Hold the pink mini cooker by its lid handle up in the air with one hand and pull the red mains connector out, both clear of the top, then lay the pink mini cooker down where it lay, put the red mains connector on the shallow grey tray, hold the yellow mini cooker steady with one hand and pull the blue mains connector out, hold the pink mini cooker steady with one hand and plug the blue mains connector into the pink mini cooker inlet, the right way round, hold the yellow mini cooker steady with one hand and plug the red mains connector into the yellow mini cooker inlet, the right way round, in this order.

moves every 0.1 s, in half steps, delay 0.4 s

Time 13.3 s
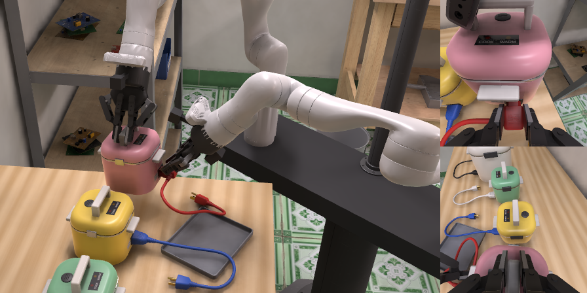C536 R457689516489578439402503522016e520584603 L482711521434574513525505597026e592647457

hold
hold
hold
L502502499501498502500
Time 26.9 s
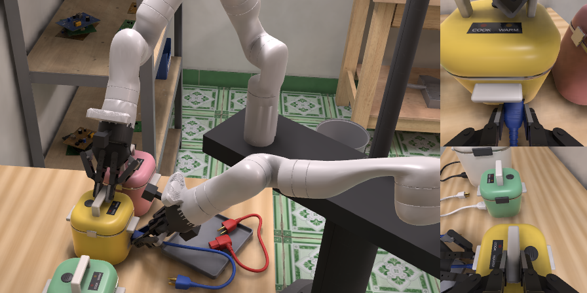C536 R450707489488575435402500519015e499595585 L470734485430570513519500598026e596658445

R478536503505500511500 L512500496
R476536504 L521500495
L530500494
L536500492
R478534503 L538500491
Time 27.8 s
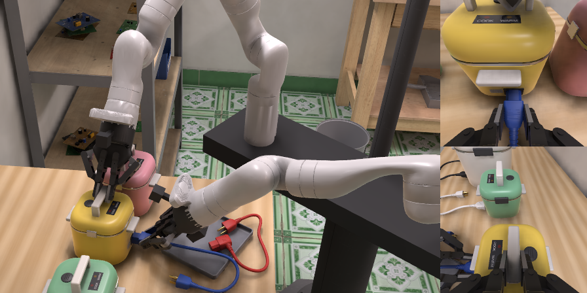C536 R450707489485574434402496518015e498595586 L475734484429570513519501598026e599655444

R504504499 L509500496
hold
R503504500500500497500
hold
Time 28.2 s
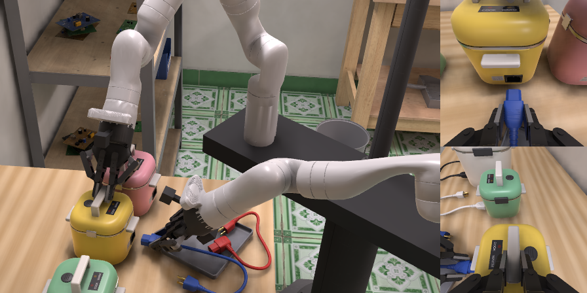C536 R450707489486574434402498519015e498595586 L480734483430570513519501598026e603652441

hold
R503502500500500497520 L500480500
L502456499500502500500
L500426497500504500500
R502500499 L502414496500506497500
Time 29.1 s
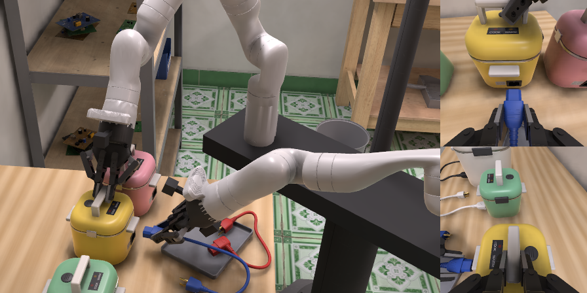C536 R450708489487575435402500519020e499595585 L481725483430570514520501598026e606648440

R506452533 L518450582500506500500
R510470556503502500500 L520474596499504498500
R513488571 L523500599499504498500
R515496575502502499500 L521516597
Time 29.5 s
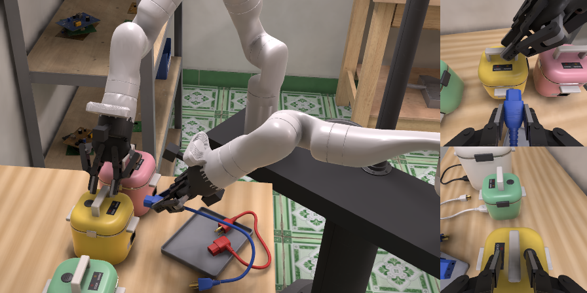C536 R451702489488575435402500519035e503593585 L482704486431570518525500597026e609641441

R516504579503502498500 L518544582500502500500
R518504578 L514566566
R515504577503502500500 L506588533e471520515
R517506576503504500500 L499598513
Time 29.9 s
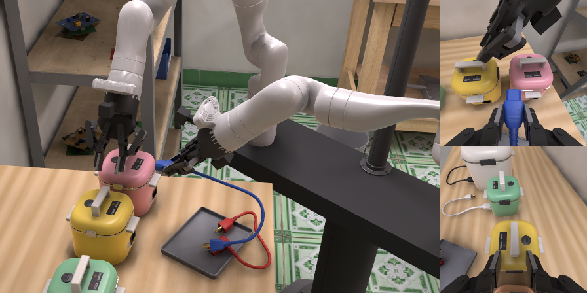C536 R453695500487575436402500520035e511588593 L486697506432571520528500596026e608632449

R516504565503502498500 L497596502500496500500
R510504556503502498500 L495584503501494502500e470534509
R508502543 L495566503500492500500e472536505
R507502531 L496554498500492500500
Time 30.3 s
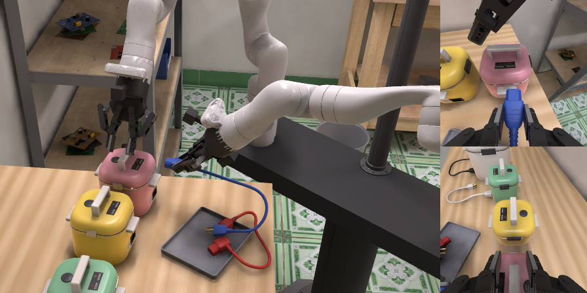C536 R456695517486576437402500522035e517584603 L489710520432571520529500596026e602631456

R505502521 L497528502
L500512500500498500500
hold
hold
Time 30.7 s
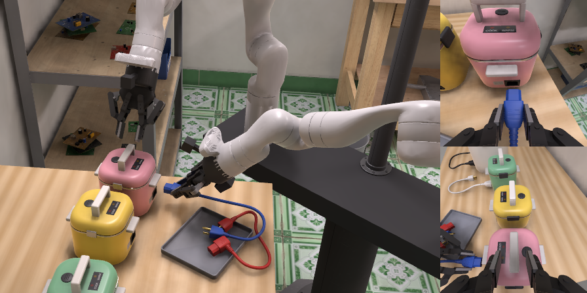C536 R459696530485577438403500523035e523582609 L488729520432571518525500597026e595639458

hold
L500500500
R499504498
R496516491 L496500501
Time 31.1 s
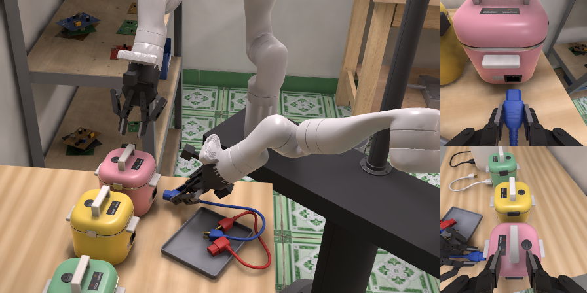C536 R460696532485577438403500523035e524582610 L488733521431570517523500597026e593641458

R496530483 L493502500
R495540479 L491504501
R496542481 L492504503
R497536485 L493502505
R499522491 L495500503
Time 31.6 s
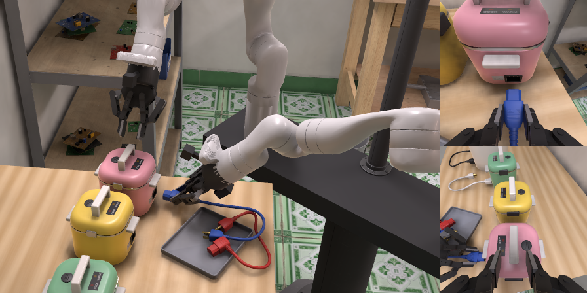C536 R459697532486578439403500523035e522583609 L487733521431570517523500597026e593641458

R498510497
hold
hold
R501498502500500500464 L500500500
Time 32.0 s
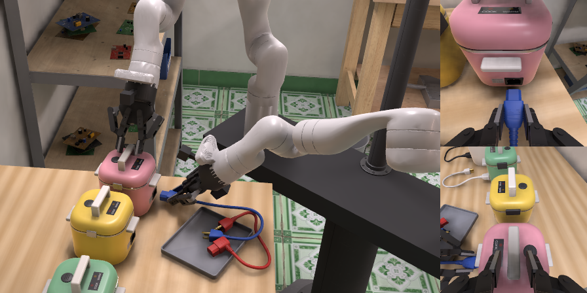C536 R458705528486578439403500523035e514585604 L486734521431571517523500597026e592642459

hold
R500500500
hold
hold
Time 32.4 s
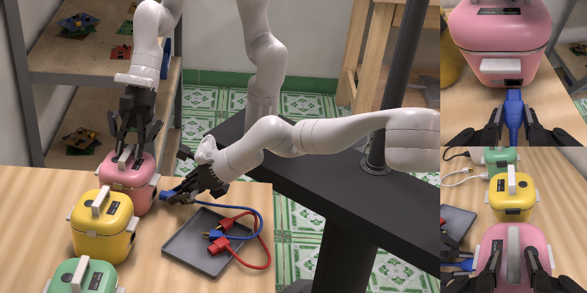C536 R458708527486578439403500523035e512585604 L485734521431570517523500597026e592642459

hold
hold
hold
R500502500
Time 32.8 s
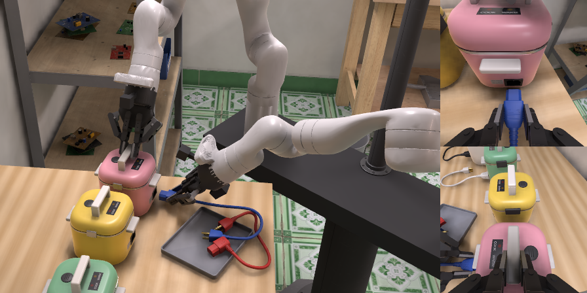C536 R458707527486578439403500523016e512585604 L485734521431570517523500597026e592642459

R500510500 L494500502
R500518500 L490500502
R500526500 L490500502
R500532500 L491500501
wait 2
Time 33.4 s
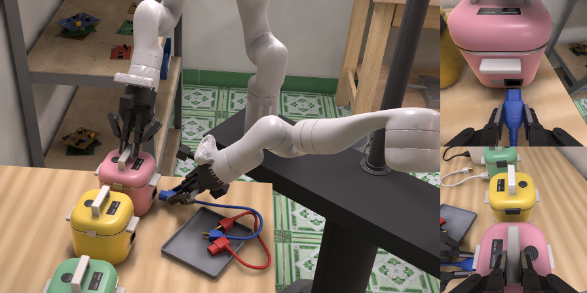C536 R458707527486578439403500523015e512585604 L485734521431570517523500597026e592642460

hold
R500532500 L496500498498498501500
hold
L496500501
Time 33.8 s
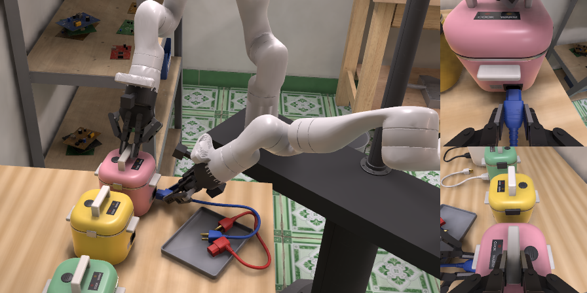C536 R458708527485577437403499523015e512585604 L483734522431570517523500597026e591643461

L493500500
L490502502
L490502502
R504532499505502497500 L490500502498500501500
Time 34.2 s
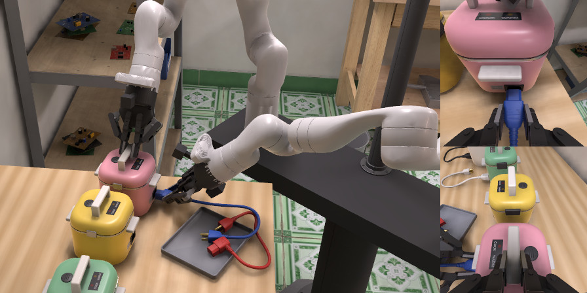C536 R458708527485576437403499523015e512585604 L483733522431570516522500597026e590643461

R506532498504502495500 L488502501
hold
L493500500
hold
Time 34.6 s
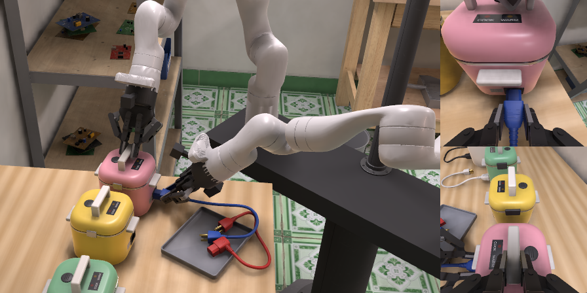C536 R458708527485576437403499523015e511585605 L481733522431570516522500597026e590643462

hold
R508532497
R512534496503500491500 L488502501
R521534495504500488500 L482502503e492512503
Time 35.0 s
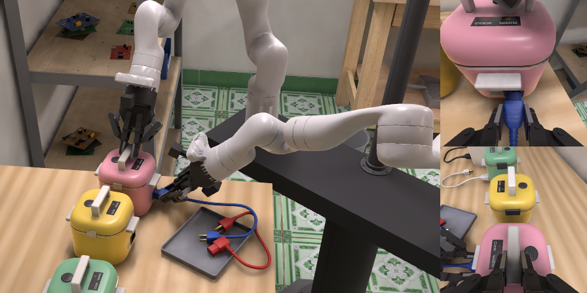C536 R458708527485576437403500523015e511585605 L481733522431570515523501597026e589643463

R525534494501500484500 L478502503e489514505
R531536493502500482500 L478502503
L475502506
R531536493501500484500 L472502505
L466502507
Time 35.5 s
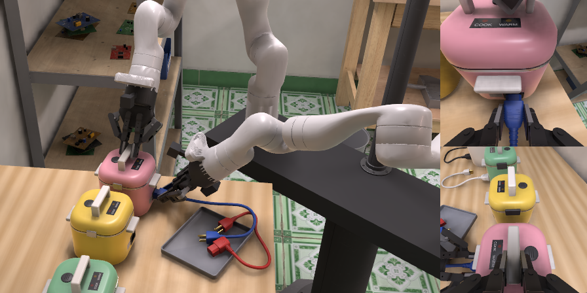C536 R458708527485576437403500523015e511586604 L479733522431570515523501597026e589644463

L466502507
hold
hold
hold
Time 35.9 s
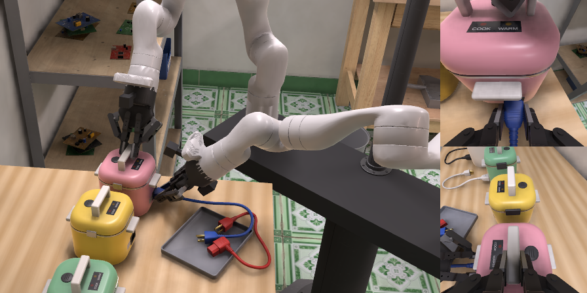C536 R458708527486576437403502524015e511586604 L478733523431571515523501597026e588644464

hold
R524532493501498492500 L482500503
R517530496504498495500 L488500501
R508526497504498499500 L497500500
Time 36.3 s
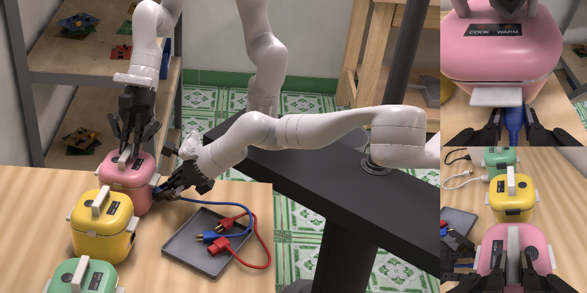C536 R458708527487577437403503524015e511586604 L477734523432571515522501597027e587645465

R502522499505500504500 L503500498
R502512499505500504500
R500504500506500501520 L500500497500500500517
R500502500 L499500498
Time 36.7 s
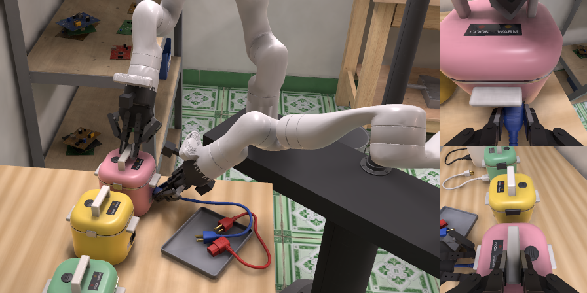C536 R458708527487577437403503524015e511586604 L477734523431571515522501597027e587644465

hold
hold
R500500500
hold
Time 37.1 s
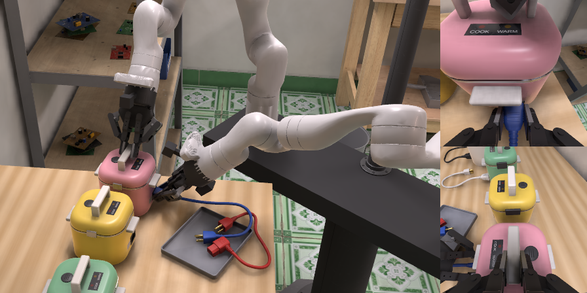C536 R458708527486577438403501523015e512585604 L477734523430570515522501597027e587644465

R500498500 L503498500
R498492501 L509484499
R500482500 L518466495
R500470500 L531450485500496500500e532458487
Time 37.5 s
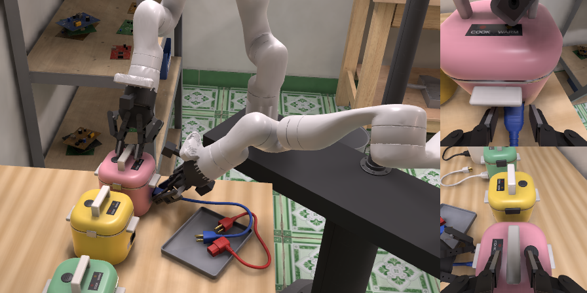C536 R458708527486578439403500523035e512585604 L477734523430570515522501597044e587644465

R499466498 L545450481500490500500e537454486
R498464494 L545466474500482500500e529468485
R500466490500500500500 L538488471497478500500e516494484
R494468485 L538502467497474500500e506508484
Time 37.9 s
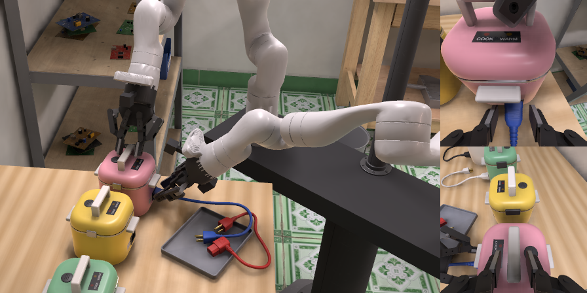C536 R458706527486578439403500523035e514585604 L479730522430570515522501597044e589641464

R494480467498498501500 L538500467498472501500e504498495
R488490455 L540502463498470501494e503488508
R489498446497498500500 L542502459497468502500e502484513
R487502443497498500500 L545502459497466502500e498484518
